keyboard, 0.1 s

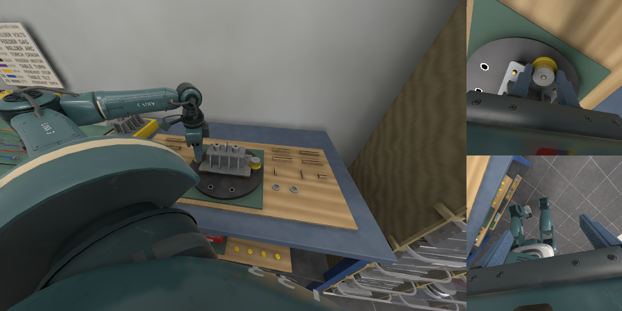R 325 101 -42, 0 100 0, 66 0 -76, 110. L -124 360 439, 0 100 0, -11 0 99, 38. Base. Head 49 40. Camera 445, 0 64 77, 100 0 0

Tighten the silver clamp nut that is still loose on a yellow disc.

L> q13
